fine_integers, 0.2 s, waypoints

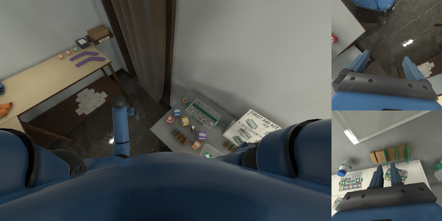R 203 -551 94, 14 -14 -98, 72 70 0, 22. L 435 247 196, 4 1 -100, 0 100 1, 94. Base. Camera 94 -2 938, 47 -1 -88, -3 -100 0
20280,-55142,9420,11498,27157,-1139,2219,43493,24651,19579,-1,31036,113,9400,0,0,0

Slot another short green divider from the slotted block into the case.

20280,-55142,7420,11512,27084,-1169,2219,43451,24674,19602,-1,31037,112,9400,4,9,1
